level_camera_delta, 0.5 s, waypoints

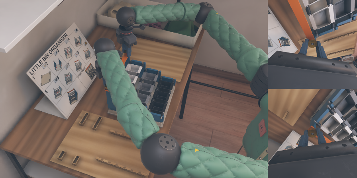R -41 915 1119, -1 100 0, 57 0 -82, 28. L -120 911 880, 0 100 -1, 59 -1 -81, 27. Camera 1105, 0 73 69, 100 0 0

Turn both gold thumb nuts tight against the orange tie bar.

R500501499500629500494 L501500500500574500495
